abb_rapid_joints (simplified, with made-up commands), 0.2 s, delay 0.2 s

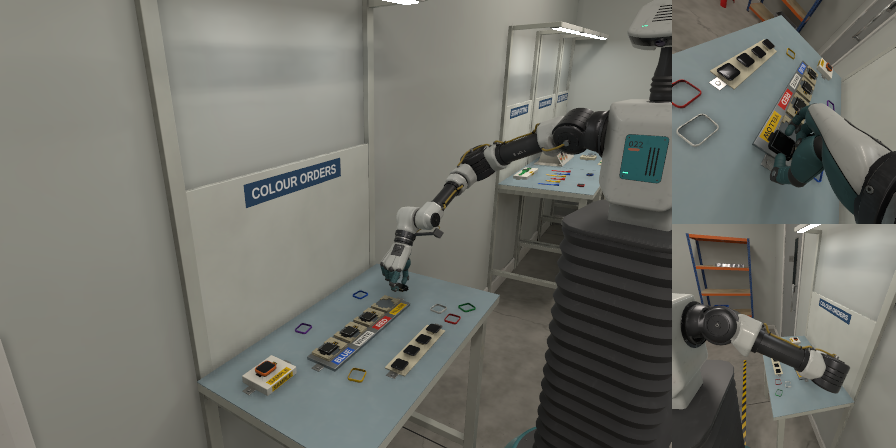R joints -25 67 96 75 -31 -16, 355 -507 52, -1 0 -100, 96 26 -1, 20, tips 17 22 107, 17 69 108, 6 45 62, -10 42 56, -22 42 51. Torso joints 447. Base. Camera 1294 310 694, -61 -72 -33, -76 65 -4
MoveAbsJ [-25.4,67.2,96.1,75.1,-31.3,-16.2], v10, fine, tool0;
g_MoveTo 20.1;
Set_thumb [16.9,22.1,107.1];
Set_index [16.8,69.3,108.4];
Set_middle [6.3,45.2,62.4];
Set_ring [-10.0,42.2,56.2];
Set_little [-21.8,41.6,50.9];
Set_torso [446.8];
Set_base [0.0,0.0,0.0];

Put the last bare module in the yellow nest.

MoveAbsJ [-22.5,56.0,99.0,33.2,-39.1,32.9], v1000, fine, tool0;
g_MoveTo 4.5;
Set_thumb [16.6,27.8,104.6];
Set_index [17.9,61.5,105.6];
Set_middle [6.3,44.4,63.1];
Set_ring [-10.2,42.4,56.0];
Set_little [-21.3,41.2,51.2];
Set_base [-0.1,-0.1,0.0];
